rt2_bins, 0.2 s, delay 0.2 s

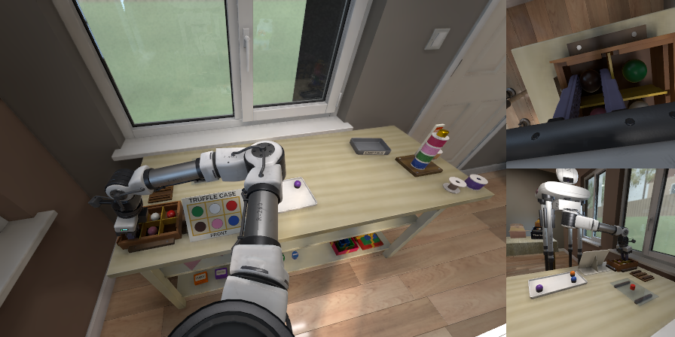R 661 269 791, 1 27 -96, 100 -5 0, 27. Base. Camera 250 -22 1370, 71 -19 -68, -26 -97 0

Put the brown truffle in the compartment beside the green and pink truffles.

0 128 128 128 128 128 128 197 128 128 128
